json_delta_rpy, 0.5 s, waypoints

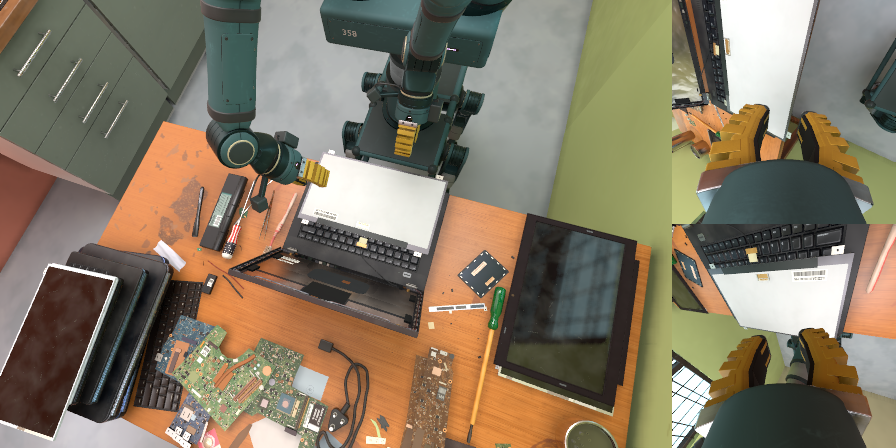R 543 -78 936, -21 42 -88, 0 -90 -43, 34. L 383 75 871, 50 1 -87, -87 -2 -50, 34. Camera 793 172 1590, -25 -24 -94, -34 93 -15

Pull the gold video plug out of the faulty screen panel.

{"done": true}
